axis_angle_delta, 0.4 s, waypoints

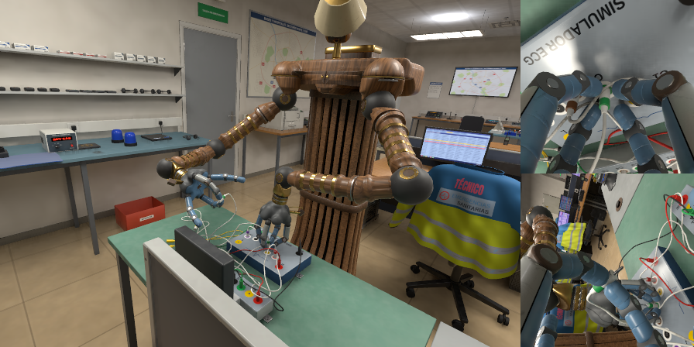R 668 -24 276, -20 96 -22, -40 -28 -87, 4, tips 0 -11 163, 116 -1 177, -3 12 163, -115 0 177. L 489 54 67, 14 -10 -98, -24 96 -14, 26, tips 0 21 177, 23 1 178, 0 -24 179, -24 0 179. Base. Camera 1218 665 661, -70 -65 -30, -69 72 5

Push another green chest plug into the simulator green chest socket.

right position: 0.0 0.6 -0.1; rotation: -0.18 -0.39 -0.90 0.5; gripper: 0.0; thumb: -0.2 1.5 -1.4; index: 0.1 0.0 0.0; middle: 1.0 -2.3 -2.1; ring: -0.1 0.0 0.0
left position: 0.4 -0.1 5.3; rotation: 0.63 0.78 0.03 2.1; gripper: 4.7; thumb: 0.0 1.3 0.2; index: 1.0 -0.1 0.1; middle: 0.0 -0.8 0.0; ring: -0.7 0.0 0.0
base: 0.0 0.0 0.0
